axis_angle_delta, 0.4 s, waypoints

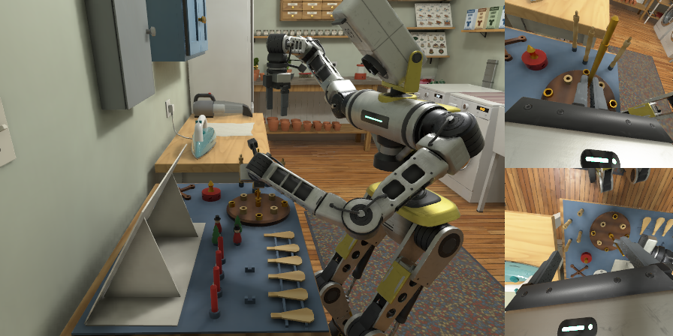R 292 -279 333, 0 0 -100, 0 100 0, 110. L 393 -183 133, -29 -82 -50, -94 33 0, 7. Base. Camera 768 796 562, -32 -88 -35, -94 34 0

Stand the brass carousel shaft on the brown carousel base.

right position: 0.0 0.0 0.0
left position: 0.0 0.0 -0.6; rotation: 0.89 0.45 -0.02 0.1; gripper: 0.0
base: 0.0 0.0 0.0
